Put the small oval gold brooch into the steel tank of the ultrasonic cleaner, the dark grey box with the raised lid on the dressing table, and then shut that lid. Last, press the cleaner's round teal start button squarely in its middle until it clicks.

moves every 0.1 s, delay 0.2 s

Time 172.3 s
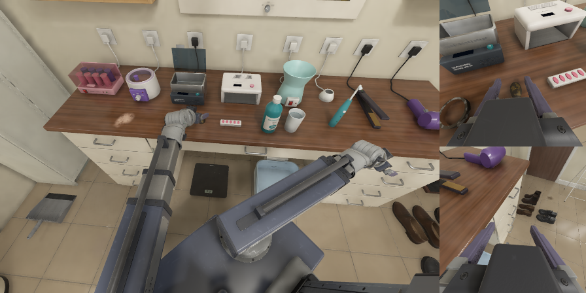C554 R657651339578559520524500403080e586612315 L477651407524560577595500470052e460612335

R499498500
hold
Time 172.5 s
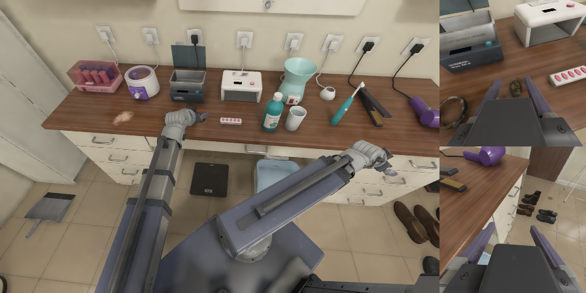C554 R657651339579559520524500403080e586613315 L477651407524559577595500470052e460613334

hold
hold
hold
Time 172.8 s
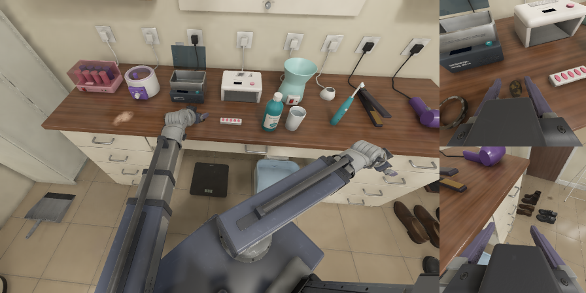C554 R657651339579559520524500403080e586614315 L477651407524559577595500470052e460614334

R499500500 L499500500
L499501500
R499501500 L499502500
R499502500 L499502500
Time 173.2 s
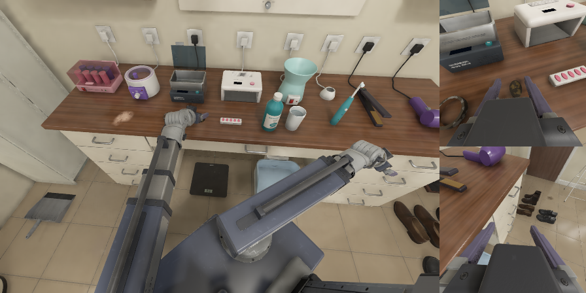C554 R657651339578559520524500403080e586614315 L477651408524559577595500470052e460614334

R499503500 L499503500
R499503499 L499504499
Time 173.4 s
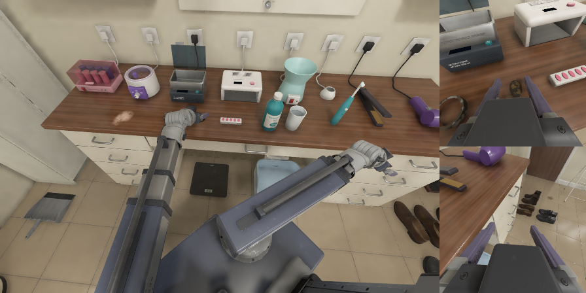C554 R657651340579559520524500403080e586614315 L477651408524559577595500470052e460614334

R499503499 L499504499
R499503500 L499504500
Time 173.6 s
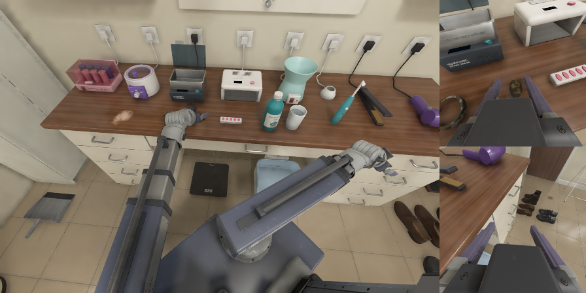C554 R657651340578559520524500403080e586613315 L477651408524559577595500470052e460613334

R499503500 L499504500
R499504500 L499505500
